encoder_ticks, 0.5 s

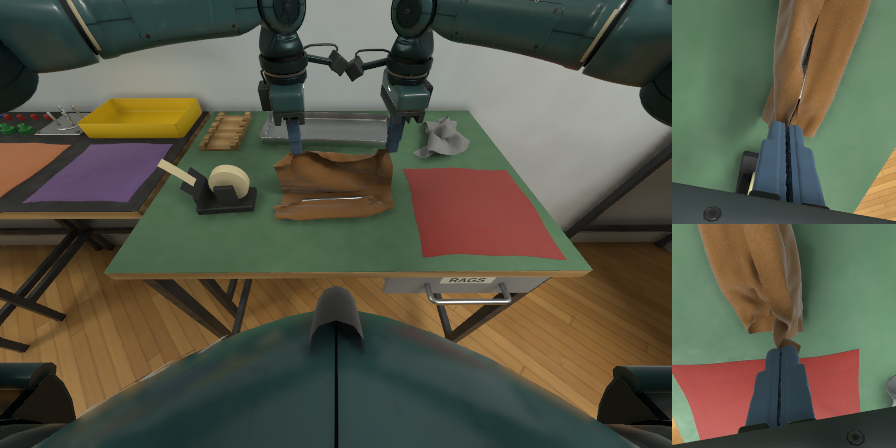R joints 107 23 -101 75 105 -90 -45, 540 -113 959, 2 0 -100, 99 11 2, 0. L joints 109 20 -101 78 107 -88 -28, 521 77 968, 3 0 -100, -99 -10 -3, 1. Torso joints 304. Base. Head 0 50. Camera 107 0 1227, 64 0 -77, 0 -100 0
3264,2310,903,2902,3244,1027,1531,0,3291,2274,894,2937,3267,1041,1728,1,304,0,0,2048,2049,2616

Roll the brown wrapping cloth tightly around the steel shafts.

3300,2397,888,3138,3202,1090,1674,0,3330,2352,882,3167,3224,1101,1875,0,304,0,0,2048,2050,2616
